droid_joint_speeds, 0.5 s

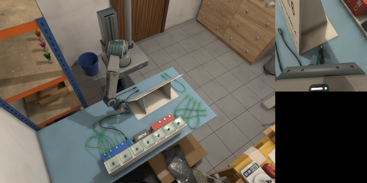R joints 29 43 -11 110 51 51 -148, 480 -188 48, 18 48 -86, 93 -35 0, 17. Torso joints 509. Base. Camera 1020 -444 1266, -45 29 -84, 52 85 2

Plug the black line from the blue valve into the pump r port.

[0.03, 0.12, 0.06, 0.01, 0.10, -0.14, -0.07, 0.85, 0.000, 0.000, 0.000, 0.000]
